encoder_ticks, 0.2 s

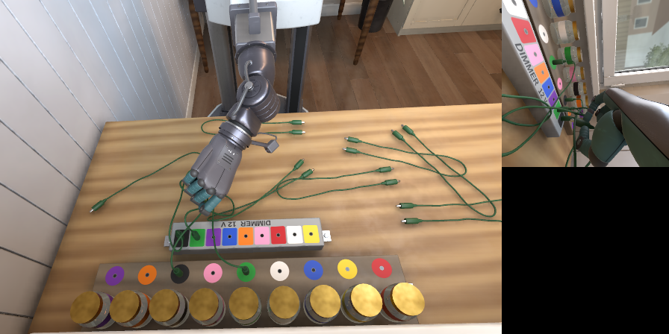R joints -10 78 62 -69 -39 34, 737 -20 102, 28 -67 -68, 95 13 27, 0, tips 17 36 105, 21 56 103, 7 32 69, -8 28 64, -17 31 56. Torso joints 609. Base. Camera 964 145 582, -55 -11 -83, -13 99 -5
1938,2938,62,1264,1600,2434,0,17,36,105,21,56,103,7,32,69,-8,28,64,-17,31,56,609,0,0,2048

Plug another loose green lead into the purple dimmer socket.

1949,2949,66,1361,1665,2260,0,20,51,96,22,44,95,7,33,70,-8,28,63,-16,31,57,609,0,0,2048
